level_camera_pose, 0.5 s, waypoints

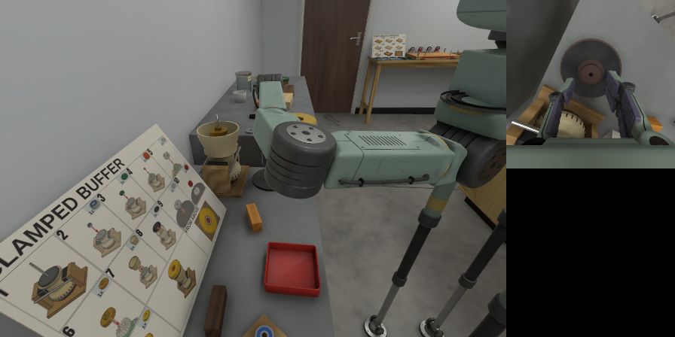R 40 405 686, 0 100 0, 45 0 -89, 53. Camera 470, -2 52 85, 100 4 0
R510601421500600500545500411053

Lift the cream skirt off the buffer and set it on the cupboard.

R491563414500600500545500411022
